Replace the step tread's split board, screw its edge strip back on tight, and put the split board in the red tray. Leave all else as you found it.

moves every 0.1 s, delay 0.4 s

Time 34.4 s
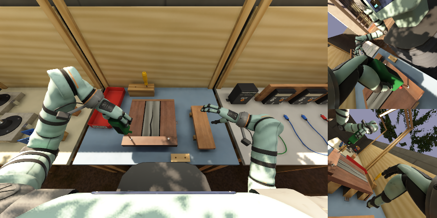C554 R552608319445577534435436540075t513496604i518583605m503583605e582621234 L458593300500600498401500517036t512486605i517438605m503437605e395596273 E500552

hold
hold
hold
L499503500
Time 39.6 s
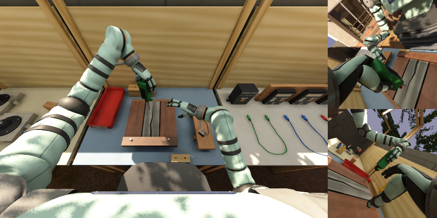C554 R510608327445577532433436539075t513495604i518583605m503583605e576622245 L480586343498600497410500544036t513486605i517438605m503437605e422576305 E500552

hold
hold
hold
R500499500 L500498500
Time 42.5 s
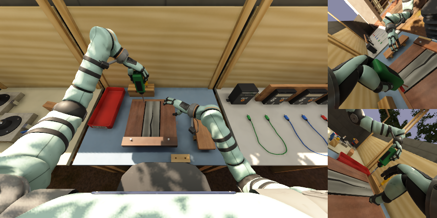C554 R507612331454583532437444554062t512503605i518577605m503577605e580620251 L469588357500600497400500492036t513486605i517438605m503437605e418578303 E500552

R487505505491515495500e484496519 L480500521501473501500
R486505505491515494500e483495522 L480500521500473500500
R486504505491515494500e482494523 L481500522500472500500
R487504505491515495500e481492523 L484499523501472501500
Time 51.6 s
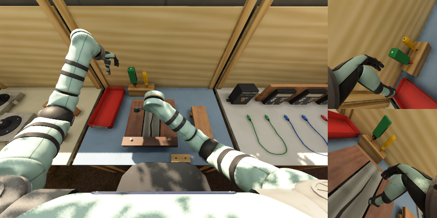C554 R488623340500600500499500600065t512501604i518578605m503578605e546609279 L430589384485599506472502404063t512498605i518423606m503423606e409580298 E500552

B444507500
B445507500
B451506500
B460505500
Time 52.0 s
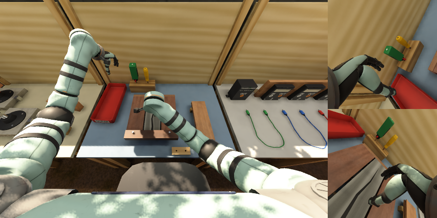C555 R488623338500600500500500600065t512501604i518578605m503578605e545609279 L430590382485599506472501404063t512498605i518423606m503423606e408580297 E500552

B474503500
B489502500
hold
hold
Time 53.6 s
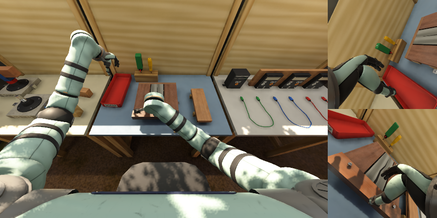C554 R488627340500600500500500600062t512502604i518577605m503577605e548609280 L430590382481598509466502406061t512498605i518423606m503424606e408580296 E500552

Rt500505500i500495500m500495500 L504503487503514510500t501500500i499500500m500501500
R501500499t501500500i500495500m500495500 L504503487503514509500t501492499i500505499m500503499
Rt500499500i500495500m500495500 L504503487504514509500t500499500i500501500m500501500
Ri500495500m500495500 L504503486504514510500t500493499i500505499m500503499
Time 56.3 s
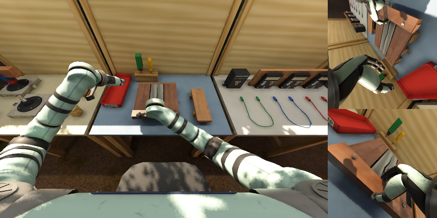C554 R488631340500600500499500600039t512511605i517562605m504563605e551609281 L435596361460567563409475467043t513488604i518432605m503432605e391589276 E500552

R520498516500476500500 L505505481506521515500
R519498517500475501500 L506506482506521515500
R519499517499475501500 L508508483507520514500
R519499517500476500500 L511510483509520514500e497506484
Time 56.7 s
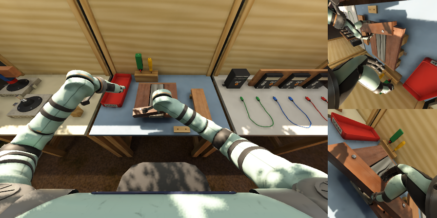C554 R492625344500600500478500598039t513511605i517562605m504563605e560604289 L437598354467555577409461488043t513488604i518432605m503432605e387589270 E500552

R519498517500476500500 L515512483510520514500e500510484
R519498516500476501500 L518514484511519513500
R519498516500476501500 L519515486512519513500
R519498517500476500500 L520515487512519514500
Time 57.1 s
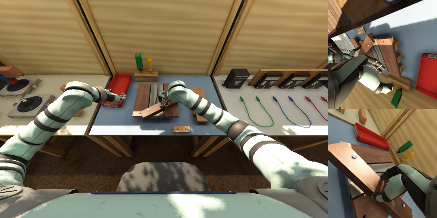C554 R500625351500600499444501583039t513511605i517562605m504563605e574597294 L440601347482540590419442510043t513488604i518432605m503432605e383588263 E500552

R518498517500476500500 L520515487512519513500
R518498516500476500500 L519515487512519513500
R518498516500476500500 L518514487512519513500
R518499516501476500500 L518514487512519513500e500502497
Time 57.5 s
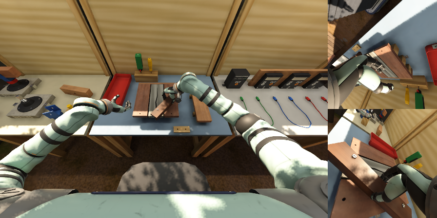C554 R508625359500600499418500557039t513511605i517562605m504563605e580590297 L448608342504522597438424520043t513488604i518432605m503432605e383592256 E500552

R517500515501477500500 L519514488512519514500e501502499
R514503513500479500500 L519514488511520514500e501500502
R508511507500487500500 L519514489511520513500e500498505
R502519501 L518515489512519513500e500498507
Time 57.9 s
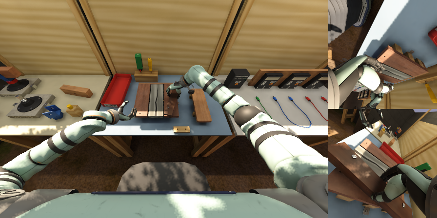C554 R516625367500600498403500524039t513511605i517562605m504563605e578584302 L457614336529508595460410519043t513488604i518432605m503432605e383594252 E500552

R499514499 L518516491512519513500e501497510
R497505499 L517517493510517512500
R497502499 L517523496506510508500
R497504498 L517529499
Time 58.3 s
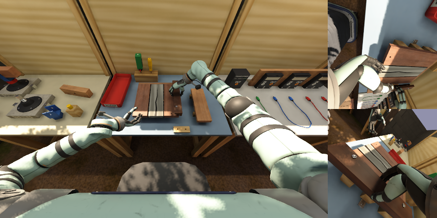C554 R520630372499600498400499499039t512511605i517562605m504563605e568578307 L466621331555500584484402511043t513488604i518432605m503432605e383594252 E500552

R498505498 L515532502500501500500
R498505498 L512531503
R498503498 L507519501
R498500498t503535490i500480494m499492498
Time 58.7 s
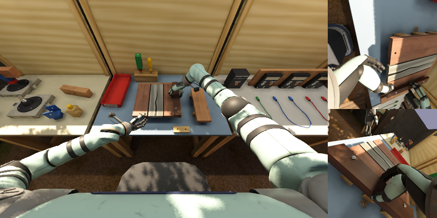C554 R519634372500600499400500500039t513510605i517561605m504562605e564578307 L474631329570500571500400499043t513488604i518432605m503432605e385596256 E500552

L500499499
hold
hold
hold
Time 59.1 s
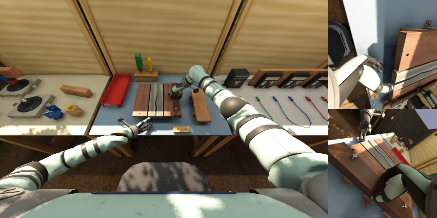C554 R519635372500600499400500500039t513509605i517560605m504561605e563579307 L479641330571499571500400499043t513488604i518432605m503432605e392603256 E500552

L498499500
hold
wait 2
R500498499
hold
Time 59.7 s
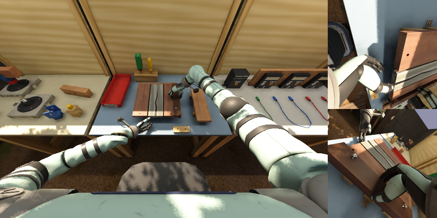C554 R519635372499600499400499500039t513509605i518560605m503561605e563578308 L479641330571500571500400500043t513488604i518432605m503432605e392603256 E500552

hold
R499498498
R500498498
hold
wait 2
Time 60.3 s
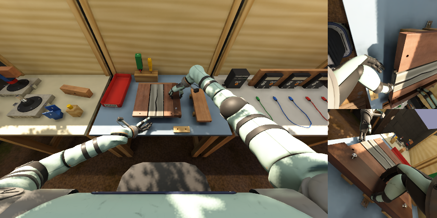C554 R519635372500600499400500500039t513510605i518561605m503561605e563578307 L479642330571500571500400500043t513488604i518432605m503432605e392603256 E500552

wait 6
Re502494503
Re504489505
Re503488505
Re502489505
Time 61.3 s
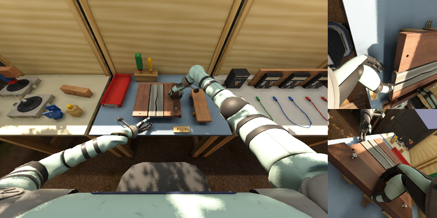C554 R520635372500600499400500500039t513510605i518561605m503562605e564579307 L479642330571500571500400500043t513488604i518432605m503432605e392603256 E500552

Re501489505
Rt501520497i499488498m501495499 L503498504t500495500i500505500m500505500
R498500498t500502500i500499500m500499500 L509498516
Rt500499500i500501500m500501500 L515498524t500495500i500505500
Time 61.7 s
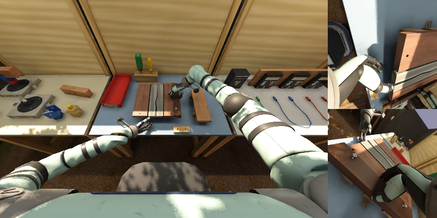C554 R519635372500600499400500500039t513510605i518561605m503562605e566575309 L479642330571500571500400500043t513488604i518432605m503432605e392603256 E500552

R498501498500499500500t500499500i500502500m500502500 L517498527t500496500i500505500m500504500
Ri500503500m500503500 L513498522t500496500i500505500m500504500
Rt500499500i500504500m500504500 L506498511i500505500m500504500
R500495498t500497499i500512500m500510500e503496502 Lt499496500i500505500m500504500
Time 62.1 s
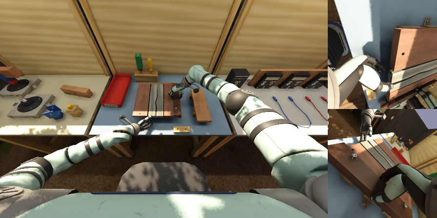C554 R519635372499600499400499500041t512507605i518561605m503562605e566572310 L481641335571500571500400500035t513485604i518436605m503437605e394603260 E500552

R500483497t500492499i500520499m500517500e511490502 Lt499496500i500505500m500504500
R501472497t500487499i500519499m500518500e516487502 Lt500496500i500505500m500504500
R502466496t500492500i500511500m500511500 Lt500496500i500505500m500504500
R507471493508496498500t500497500 Lt500496500i500500499m500504500
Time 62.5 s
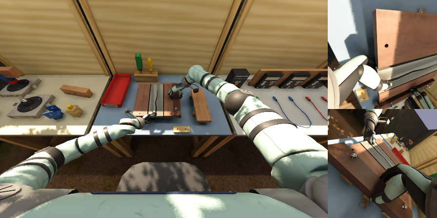C554 R519635372499600499400499499046t512505605i518563605m503564605e566572310 L486641343571500571500400500026t513481604i518442605m503441605e399603268 E500552

R514481489525487493500t500501501m501501500 Lt500501500i500499500m500504500
R520490486536482490500 Lt501490497i499509498m500503499
R521493485537481489500 Lt502478492i499517495m500506497
R520493485534483490500 Lt504469486i499522491m500510495
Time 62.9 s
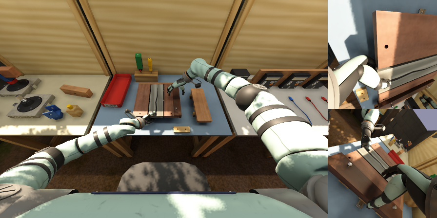C554 R520624371500600501400500498077t512494604i518584605m503583605e573567310 L486641342571500571500400500019t513477605i518446606m503445605e399603268 E500552

R520494487531484491500t500501500
R521495489528485492500 L500498497i499522491m501510496
R521495490526486492500 L500498493
R521496490525486493500 L501499486t503471487
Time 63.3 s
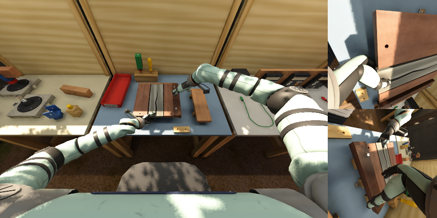C554 R528620368508586551405521479076t512495605i518583605m504583605e595563304 L485641342571500571500400500016t513475604i518447606m503447605e399603268 E500552

R522497491524486493500 L501499477e498509481
R523497492523486492500 L501499470
R523497493522486492500 L500499467
R522498494521486492500 L500499466
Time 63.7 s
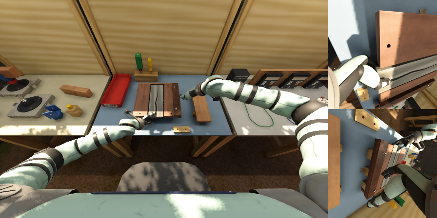C554 R537617364502556583414543472075t512496605i518583605m504583605e609565293 L485641341570500571500400500015t513475604i516447606m504447605e399603267 E500552

R523499495520485492500 L500499466
R523499497519485492500 L500499468
R523500498518485491500 L500499469e499506472
R522500499518484490500 L500499469
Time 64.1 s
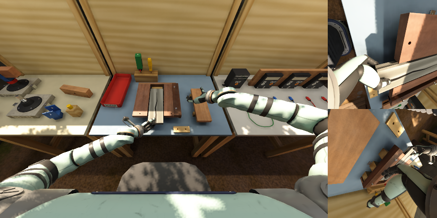C554 R547615362487526596426562473075t512496605i518583605m504583605e619566282 L486641329570500571500400500015t513475604i516448606m504447605e397606258 E500552

R522500500518483490500 L500499468
R522500500517483489500 L500499468
R523501501516483489500 L500500468
R522501502515482488500 L500499474
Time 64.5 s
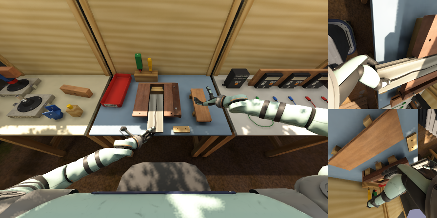C554 R556615361466502594441578478075t512496605i518583605m504583605e624561276 L486641315570500571500400500015t513475604i515448606m504447605e396608246 E500552

R522501502514481487500 L500498487
R522501503513480487500
R522501504511480487500
R522501504509480485500
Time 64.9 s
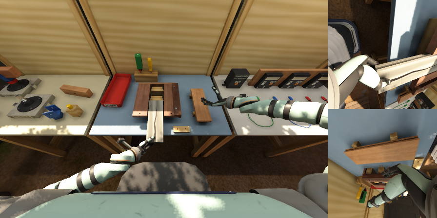C554 R565615362441486580460591486075t512496605i518583605m504583605e625553277 L486641302570500571500400500015t512475604i515447606m504447605e395609234 E500552

R522500504508478483500 L499499499t503471487i501522490
R517499503505481485500
R508498501502491492500
hold
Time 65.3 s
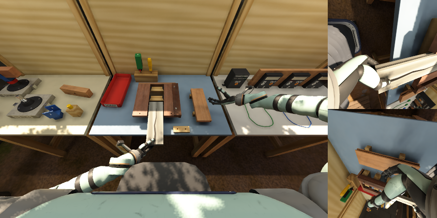C554 R575617363418488556483598495075t512496605i518583605m504583605e622551281 L486641300570500571500400500015t512475604i515447606m504447605e395609232 E500552

hold
hold
hold
R497498499
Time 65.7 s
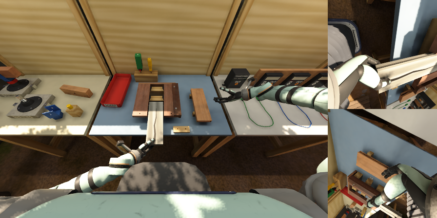C554 R581617363407500536500600500075t512496605i518583605m504583605e619550286 L486642300570500571500400500015t513475604i519448606m504447605e395609231 E500552

hold
R498498499
hold
hold
R500510498 Lt501473489i497519492
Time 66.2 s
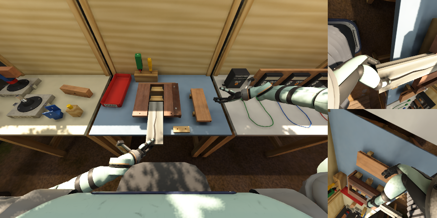C554 R580617363407500537500600500075t512496605i518583605m504583605e619550286 L486641300571500571500400500015t514475604i519448606m504447605e394609232 E500552

R500522498 Lt500487496i499509497m500504498
R500526499 L500498499t500501500i501500500m500499500
R501526499 L499498500i502499500
R501527499 L497501503t500502500i501499500m500499500
R500526499 L495503509t500502500i500499500m500498500
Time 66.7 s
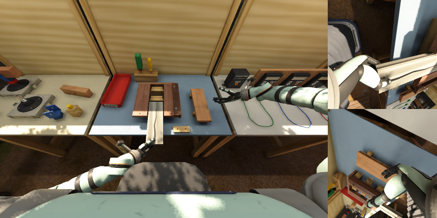C554 R580619363407500537500600500075t512496605i518583605m504583605e619551286 L486641300571500571500400500015t513475604i518448606m504447605e395609232 E500552

R499526499 L496502522500506500500t500504500i500497500m500497500e491491532
R499524499 L498500532500512500500t500508500i499490499m500490500e486482553
R499514500 L499498524500509500500t500509500i499488498m500488499e490485540
R499504500 L499498508i499492499m499493500
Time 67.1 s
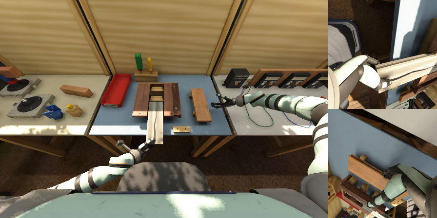C554 R580632363407500536499600500075t512496605i518583605m504583605e615562289 L485642301571500571500400500019t513477604i520445606m504445605e394609232 E500552

Li499498500m499499500
hold
hold
hold
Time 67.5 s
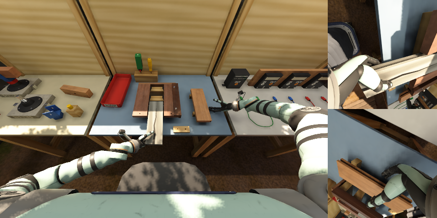C554 R580642363407500536500600500075t512496605i518583605m504583605e610571290 L485643311578500563500400500035t513484604i519436605m504435605e390604247 E500552

hold
R500498501
R500498500
hold
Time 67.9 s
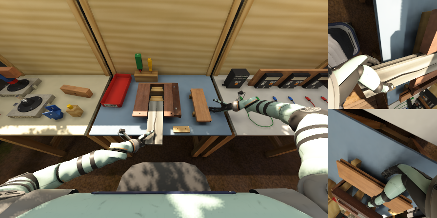C554 R581642363407500537500600500075t512496605i518583605m504583605e610571290 L485643311578500562500400500040t513487604i518434605m503434605e390604248 E500552

hold
R493497501
R486497503
R484498504
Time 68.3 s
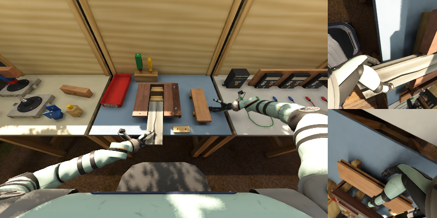C554 R581642363407500537500600500075t512496605i518583605m504583605e610571290 L485643311578500562500400500040t513487604i518434605m503434605e390604248 E500552

R484498504e494497507
R485498504
R486498504
R486498504
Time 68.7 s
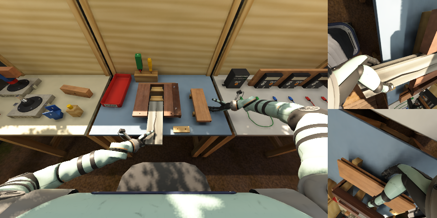C554 R578642364407500537500600500075t512496605i518583605m504583605e610570291 L485643311578500562500400500040t513487604i518434605m503434605e390604248 E500552

R487498504
R492498502
R497498500
hold
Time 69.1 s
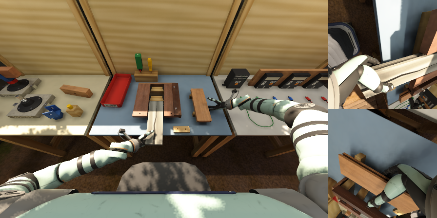C554 R572642366407500537500600500075t512496605i518583605m504583605e607570293 L485643311578500562500400500040t513487604i518434605m503434605e390604248 E500552

hold
hold
hold
R500499498
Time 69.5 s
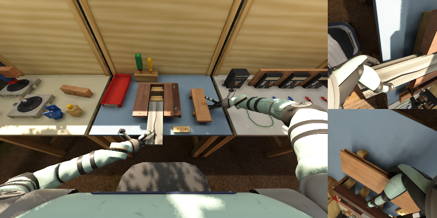C554 R568642368407500537500600500075t512496605i518583605m504583605e606570294 L485643311578500562500400500040t513487604i518434605m503434605e390604248 E500552

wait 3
Rt500504500i500495500m500495500 L501499518500509500500t500495500i500505500m500505500
L502498536500517500500
Rt500504500i500495500m500495500 L501497546500519500500t499495500i500505500m500505500e499441590
R500499500500499500500t500504500i500495500m500495500 L500497544500517501500t499496500i500505500m500505500e511434587
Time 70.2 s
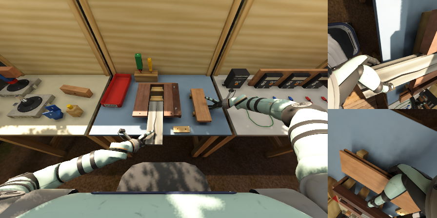C554 R568642368407500537500600500075t512496605i518583605m504583605e606570294 L485643311578500562500400500040t513487604i518434605m503434605e390604248 E500552

Rt500504500i500495500m500495500 L497497528500511502500t500496500i500505500m500505500e512454554
Rt500504500i500495500m500495500 L498496509t500496500i500505500m500505500e505481519
Rt500504500i500501500m500499500 Lt500496500i500505500m500505500e502495505
Rt500504500 L499498497500500500500t500496500i500505500m500505500
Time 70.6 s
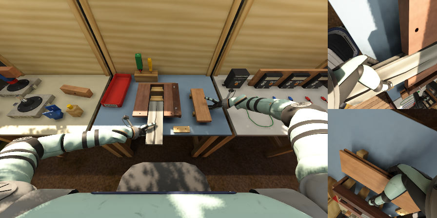C554 R568642368407500537500600500065t513500605i518578605m504578605e606570294 L487642325590499543499400500030t513482604i518440605m503440605e389590272 E500552

Lt500496500i500501500m500501500
Rt500503500i500499500m499500500 Lt500496500m500500499
Rt500503500i500499500 Lt501490497i499508497m500505497
Rt500503500 Lt502479492i499516494m501510496
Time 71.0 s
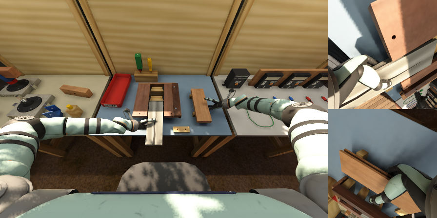C554 R568642367407500536500600500059t513505605i518576605m504576605e606570294 L486642330593500537500400500020t513478604i518445606m503445606e391578285 E500552

Rt500503500 Lt504470486i499522491m501513495
Rt500503500
Rt500503500
Rt500503500m501500500
Rt500503500
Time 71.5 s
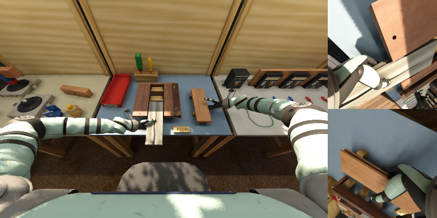C554 R568642367407500536500600500055t513509605i518577605m503577605e606570294 L486642330593500537500400500016t513475604i518447605m504446605e391578285 E500552

Rt500503500
Rt500503500 L500498497
Rt500503500 L500497492497500500500
Rt500503500 L500496485495500500500
Rt500503500 L499496477
Rt500503500 L500497472
Rt500503500 L500498470
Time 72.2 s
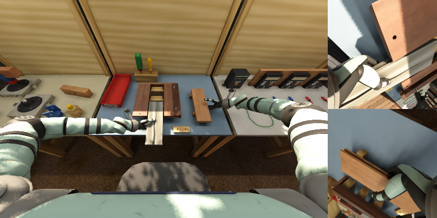C554 R568642367407500536500600500050t513514605i518577605m504577605e606570294 L486642330593500537500400500015t513474604i518447605m504446605e391578285 E500552

Rt500503500 L500495472
Rt500503500 L500488478
R499498499t500503500 L499479485
Rt499503500 L498471492
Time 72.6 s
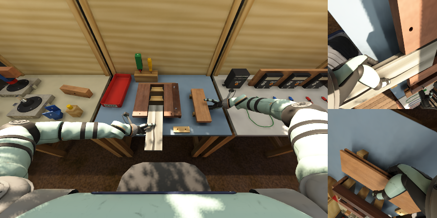C554 R568642367407500536500600500047t513518605i518577605m504577605e606570293 L486642321593502538501400505015t512474604i518447605m504446605e388580281 E500552

Rt499504500 L493467498
Rt500504500 L482468503
L472471506
Rt500503500 L466475508
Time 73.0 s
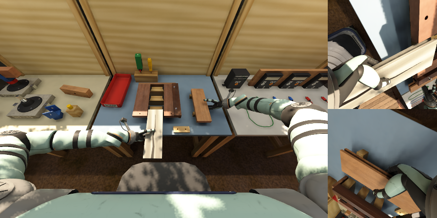C554 R568642367407500536500600500044t513521605i518577605m504578605e606570294 L486637312593502538501400504015t513474604i518447605m504446605e384581274 E500552

Rt500504500 L464479510
L463484514
Rt500504499 L462488517
Rt500504500 L461492519e505457507
